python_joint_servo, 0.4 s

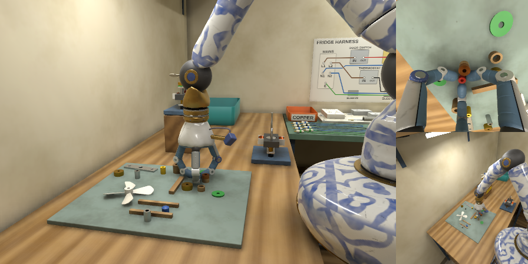R joints 19 36 14 116 -17 30 -43, 470 -53 8, 0 -1 -100, 64 76 0, 19, tips 0 -18 132, 15 9 132, -16 9 132. Torso joints 491. Base. Camera 211 558 290, 37 -90 -24, -92 -38 -1
arm.servo_j([0.325, 0.628, 0.239, 2.022, -0.295, 0.518, -0.744])
arm.gripper.move(0.019)
arm.move_thumb(0.000, -0.018, 0.132)
arm.move_index(0.015, 0.009, 0.132)
arm.move_middle(-0.016, 0.009, 0.132)
torso.move(0.491)
base.move(0.000, 0.000, 0.000)

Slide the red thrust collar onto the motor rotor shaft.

arm.gripper.move(0.007)
arm.move_thumb(0.000, -0.011, 0.132)
arm.move_index(0.009, 0.006, 0.132)
arm.move_middle(-0.010, 0.006, 0.132)
